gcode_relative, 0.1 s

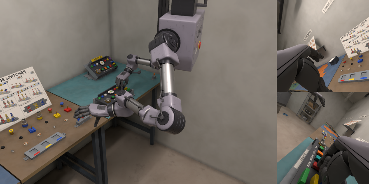R 455 -238 72, 8 34 -94, 24 91 35, 0, tips 21 44 81, 20 48 125, 5 43 75, -11 40 66, -27 37 60. L 378 373 228, 60 22 -77, -72 -26 -64, 96, tips 15 12 123, 26 -105 124, 5 -106 125, -16 -106 122, -40 -102 103. Base. Camera -229 1262 981, 30 -82 -49, -94 -35 1

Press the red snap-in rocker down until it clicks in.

T1 G91 G1 X-0.4 Y-0.4 Z-1.7
